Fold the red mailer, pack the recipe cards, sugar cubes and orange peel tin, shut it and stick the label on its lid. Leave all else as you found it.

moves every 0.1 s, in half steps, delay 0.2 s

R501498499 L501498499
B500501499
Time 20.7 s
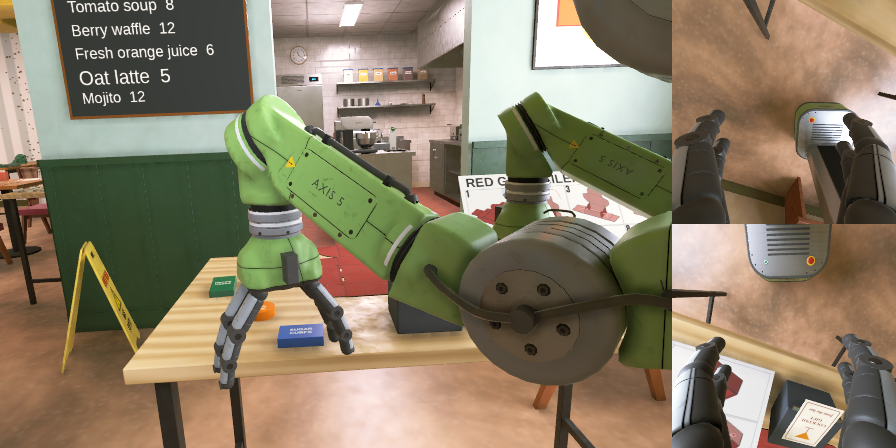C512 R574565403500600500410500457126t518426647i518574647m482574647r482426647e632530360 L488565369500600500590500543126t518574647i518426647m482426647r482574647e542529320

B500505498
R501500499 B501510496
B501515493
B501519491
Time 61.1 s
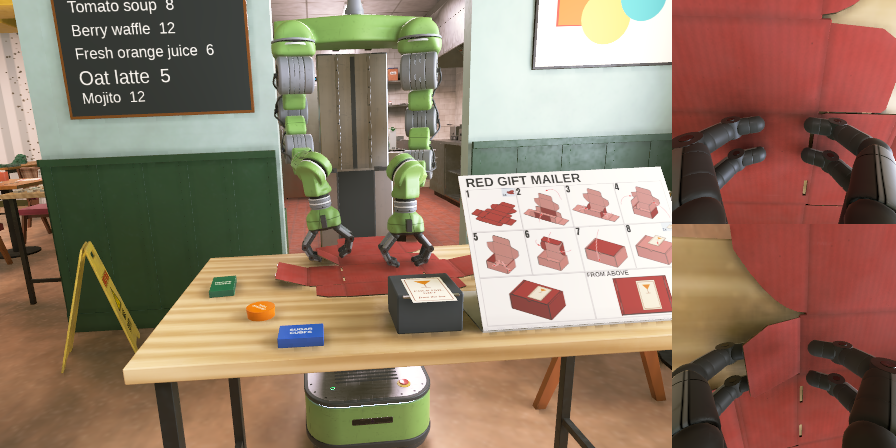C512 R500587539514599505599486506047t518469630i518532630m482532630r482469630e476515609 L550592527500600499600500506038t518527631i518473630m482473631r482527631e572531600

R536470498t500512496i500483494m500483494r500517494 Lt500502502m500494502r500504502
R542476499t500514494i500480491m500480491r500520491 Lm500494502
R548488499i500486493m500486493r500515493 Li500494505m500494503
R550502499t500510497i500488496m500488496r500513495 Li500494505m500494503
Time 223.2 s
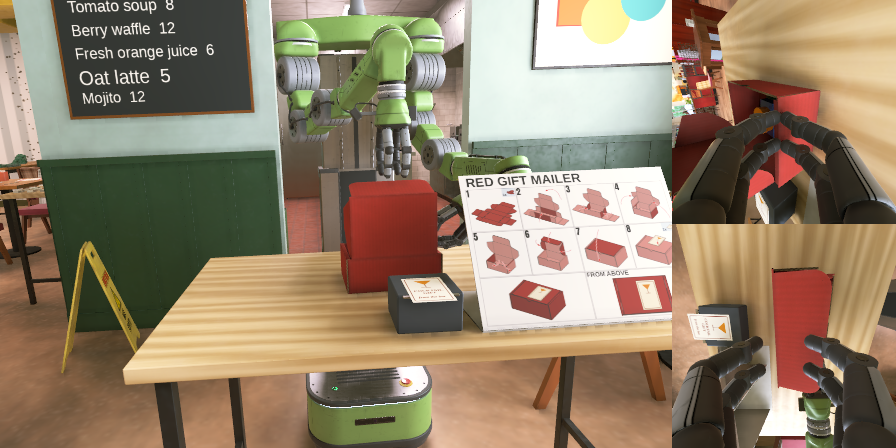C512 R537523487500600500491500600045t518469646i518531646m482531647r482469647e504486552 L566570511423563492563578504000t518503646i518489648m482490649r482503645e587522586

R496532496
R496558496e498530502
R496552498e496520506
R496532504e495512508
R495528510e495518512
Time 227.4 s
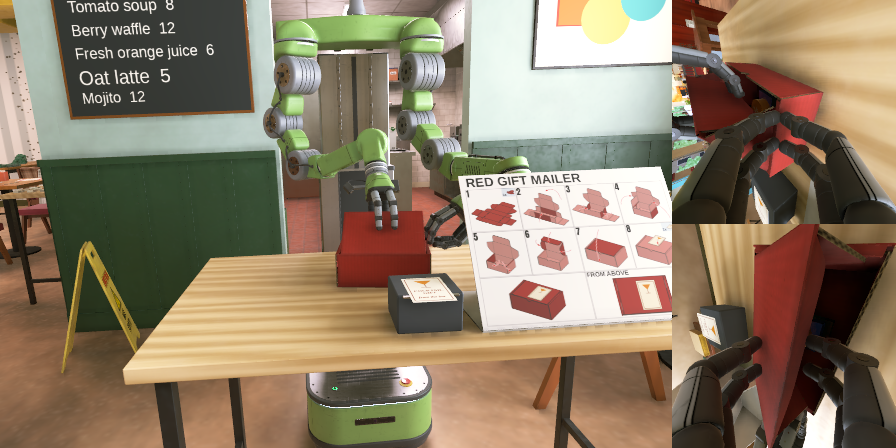C512 R534562510505582443494557582047t518468646i518531646m482530646r482466647e481528601 L565571511422563493563578504000t518502646i518489648m482488651r482502644e587522586

hold
Rr500511498
hold
Ri500496499
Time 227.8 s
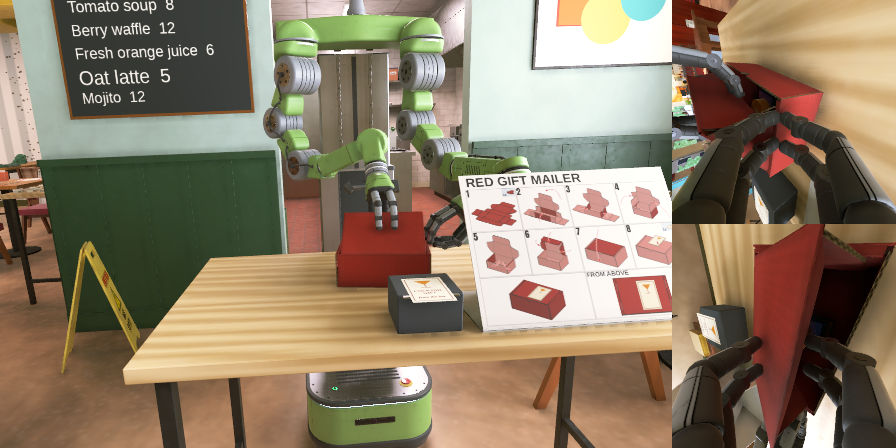C512 R534562510505582443494557582046t518469646i518530647m482530646r482467647e481528601 L565571511422563493563578504000t518502646i518489648m482488651r482502644e587522586

hold
Rr500511498
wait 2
Ri500497498r500511497
hold
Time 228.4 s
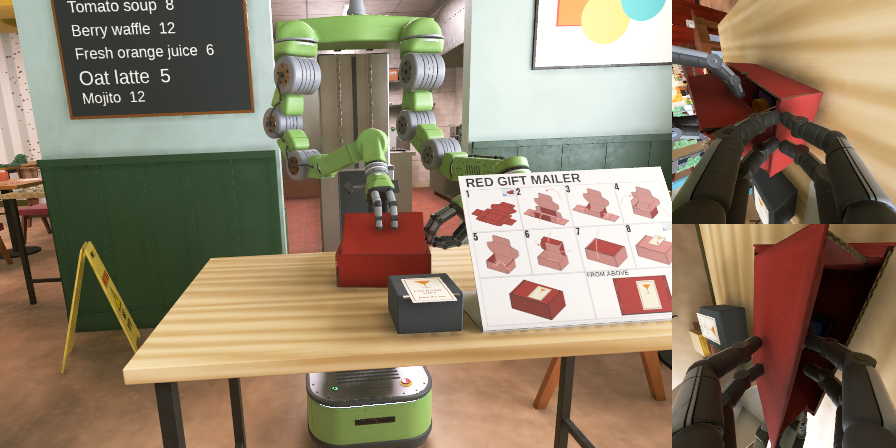C512 R534563510505582443494557582046t518469646i518530647m482530646r482468647e481528601 L565571511422563493563578504000t518502646i518489648m482488651r482502644e587522586

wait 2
Lt500497498i500515494m500520491r500496498
Ri500497500
Lt500499499i500512496m500516493r500500501
Rt500499500i500499500m500502500r500508498 Lt500499500r500501501
R496500502504504500500t500498500i500499500m500503500r500507498 L498520506t500499500
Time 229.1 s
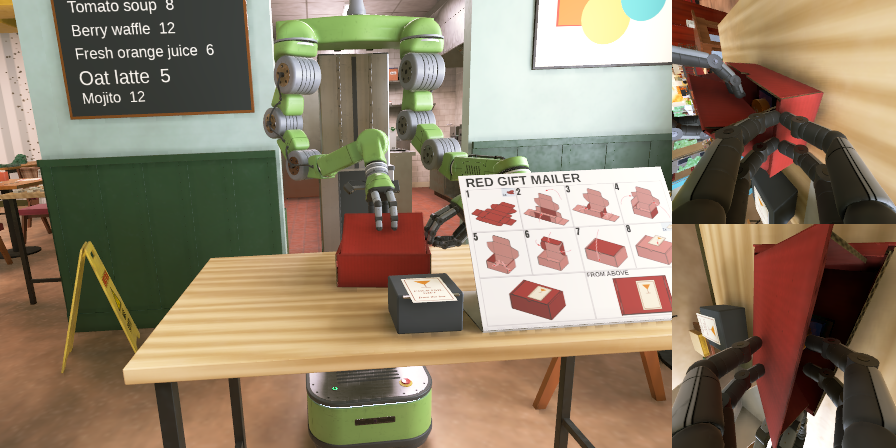C512 R534563510505582443494557582046t518469646i518531646m482530646r482469646e481528601 L565571511422563493563578504000t518502645i518489648m482488650r482500644e587522586

R492500505510510501500t500499500 L496522506m500516494
R494502506516514501500t500496500i500503500m500504500r500503498 L496522506t500498499i500513496m500518493r500499499
R500504506520516502500t500499500i500502500m500501500r500504499 L496522506t500497498i500516494m500520491r500497498
R504506506524516500500t500495501i500506500m500505501r500499500 Lr500497498
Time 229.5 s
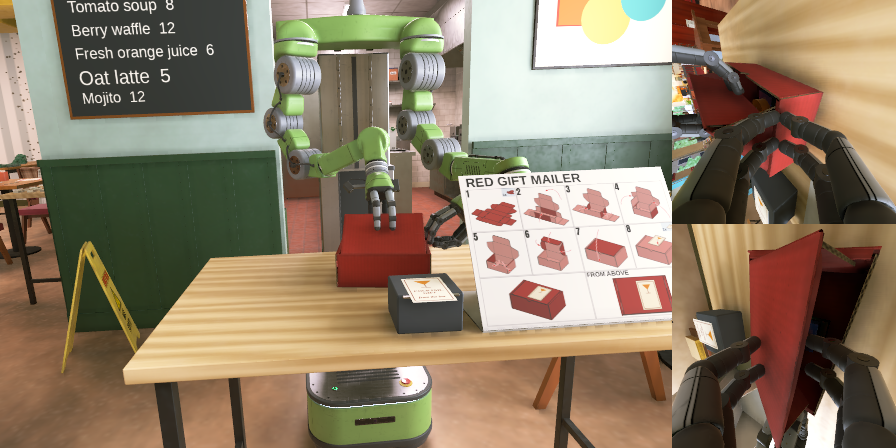C512 R534563511502585447498553585049t518467646i518532646m482533646r482469646e481527600 L565571511422563493563578504000t518502645i518488648m482487650r482501645e587522586

R506504506528514498500t500499500i500502500m500502500r500501500 Lt500498499i500515495m500519492r500498499
R504502504528512500500t500494500i500507499m500506500r500495500 Lt500500501i500512497m500516494r500501501
R502504504526510500500t500499500i500502500m500501500r500499501
R502506506524506498500t500494500i500506500m500506500r500493501
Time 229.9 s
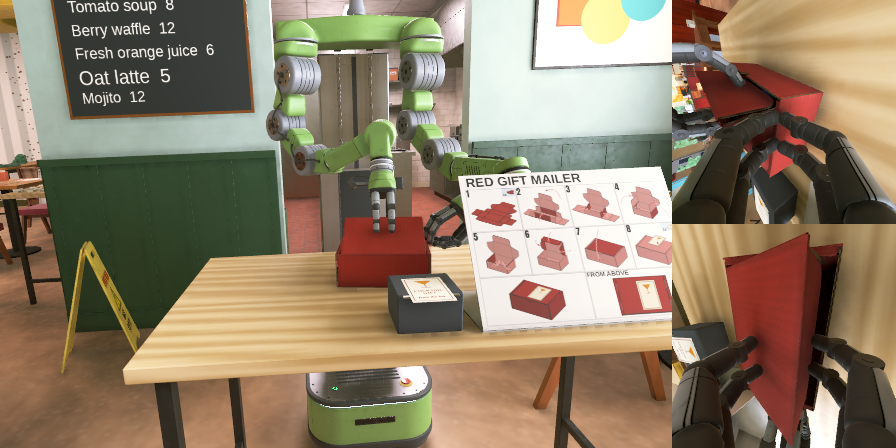C512 R534563514497593463508537593059t518463647i518538647m482537647r482466646e487524594 L565571511422563493562578504000t518501645i518488648m482487650r482500644e587522586

R502504504526502496500t500496500i500503500m500505500r500493501 Lt500497498i500516494m500521491r500497498
R500508504528500496500i500502500m500504500r500493500 Lm500521491r500497498
R500512502528500496500r500496500
R500516500526500498500 Lt500501500i500512496m500517493r500502501
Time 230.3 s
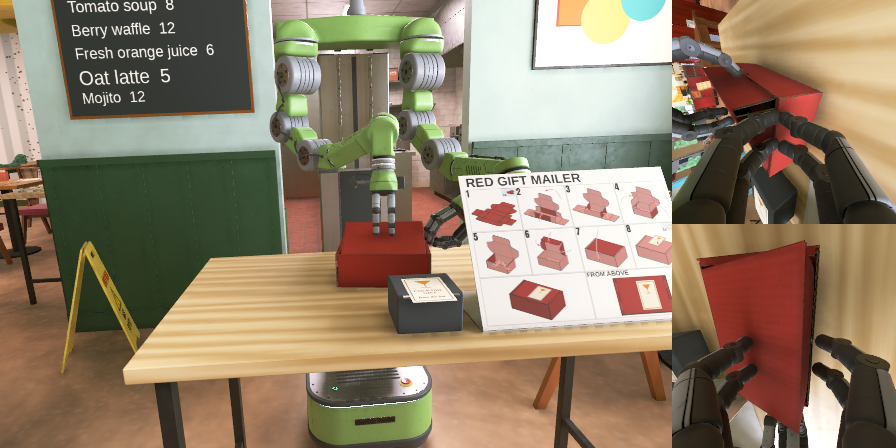C512 R535564516498598481512519597070t518458647i518543646m482543647r482458646e491519588 L565571511422563493562578504000t518501645i518488648m482487651r482500644e587522586

R500516500522500498500
R500518500514500497500 Lt500499500
R500518502506500498500r500501501 Lt500497499i500516495m500520492r500497499
R500514502r500502501
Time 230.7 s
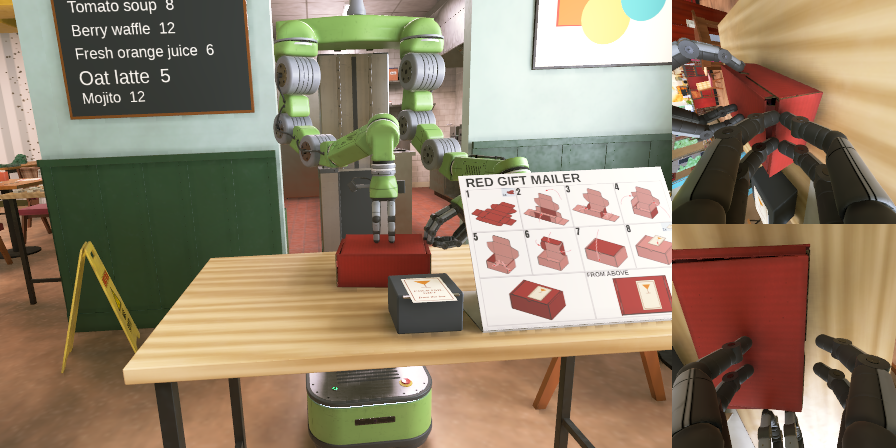C512 R535567517500600498512502599070t518457647i518543646m482543647r482455646e493516582 L565571511422563493562578504000t518502645i518488648m482487650r482501644e587522586

hold
Rr500504501 Lt500501500i500512496m500517493r500502501
Rr500505501 Lt500501500r500502501
Lt500499500
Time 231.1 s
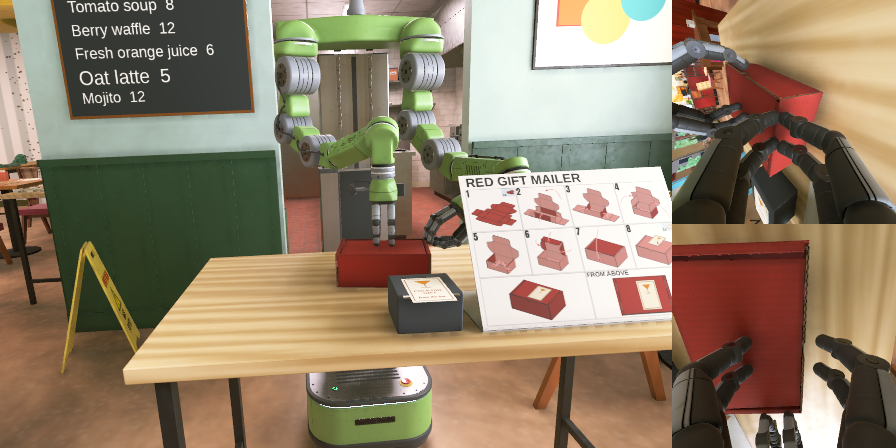C512 R535568517501600499512501599070t518457647i518543646m482543647r482454646e493516581 L565571511422563493562578504000t518502645i518488648m482487650r482500644e587522586

R500504498r500506501 L496520506t500497499i500516495m500520492r500497499
R500474500 L506492504
R498436502502502500500t500502500i500498500m500498500r500504500 L518458501504498494500
R476420496504530500500t500505500i500495500m500495500r500505499 L524448498523480490500t500501499i500509495m500511494r500500499
R447430490508566499500t500505500i500495500r500505499 L522464502549456484500t500509500i500497498m500498497r500509501
R425454480510584499500t500505500i500495500m500495500r500505500e481468482 L516478503564442481500t500515501i500489499m500488498r500516501e498480498
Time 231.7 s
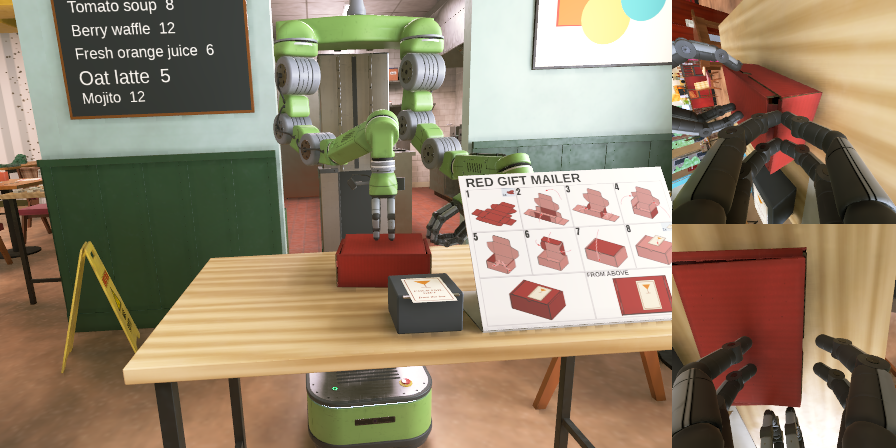C512 R535562517501600500513500599070t518457647i518543646m482543647r482458647e493513581 L567567510423564494564577506000t518503646i518492648m482492649r482503645e587521586

R414478471512590501500t500502500r500503500 L514482501564438479500t500515501i500487500m500486499r500515501
R410496465512590503500t500509498i500487498m500486498r500513498e478490476 L514486499562434479500r500510501
R410504467512588505500t500501500i500499500m500499500r500501500 L516486499558430478500i500495500
R410506469511588507500i500500501m500501500 L518486505554428476500
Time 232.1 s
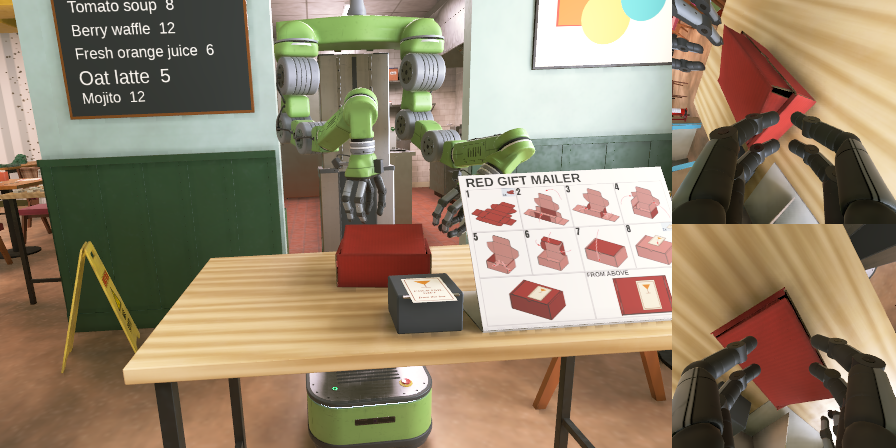C512 R523552514502600505558495581059t518463647i518538646m482538647r482463647e489505578 L572562510433574495561559553012t518514647i518487646m482488646r482514646e586515586

R410506469511588507500t500497501i500504501e476490468 L517488509550426476500t500499500e494482502
R412504469511588509500e477494462 L517486511546424476500t500499500e492492501
R412506469513586511500e488498477 L515486511542422475500e492494501
R412506469513586513500 L515490511538420475500e492496503
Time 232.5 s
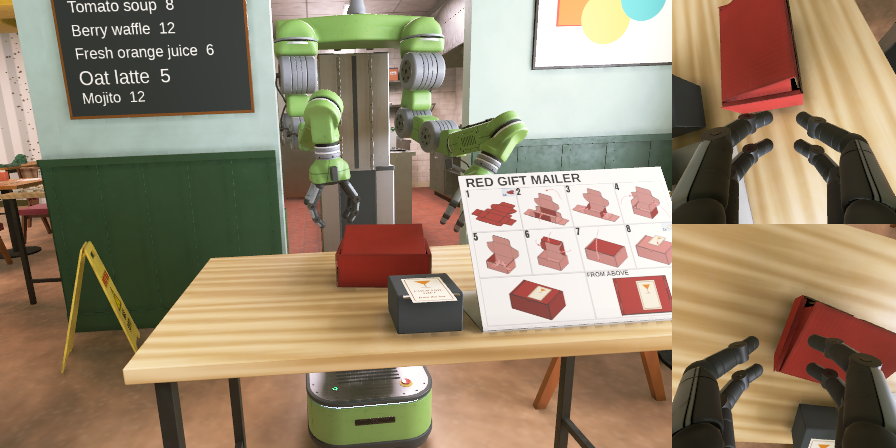C512 R501553505506599513598492517054t518465646i518535647m482535646r482466647e484503572 L577559511451587498520513597025t518521647i518480646m482480646r482520647e585509586

R412508469515586513500e484490475 L515492513536418475500e492502501
R412506467515586515500 L515490513530418474500e492500501
R412506467517586515500 L515490515526416474500e492504501
R412504467515586517500e478484468 L515490515522414472500e490500501
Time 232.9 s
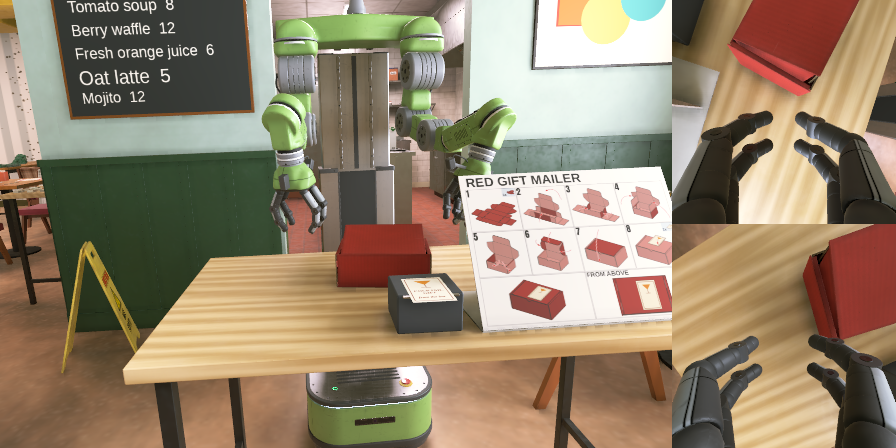C512 R482554498508598519588502452055t518464647i518535647m482535646r482465647e478500563 L581557513469595501460486590024t518520647i518480646m482480646r482520647e583508587

R412506469516586521500e458486445 L515492515520414472500e490498501
R412504469518584522500e455484436 L515488515514414471500e492500499
R412504467516584523500 L515490513510416471500
R414506469516584525500 L511494509506442480500
